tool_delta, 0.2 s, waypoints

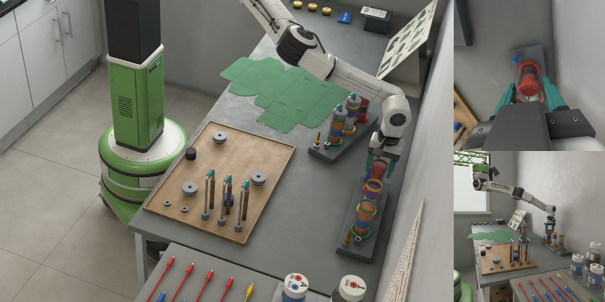R 541 1190 1329, 0 100 0, 92 0 -38, 56. Base. Camera 2121, 4 65 76, 100 -6 0

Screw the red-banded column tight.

R500500500500500500486 B500500500
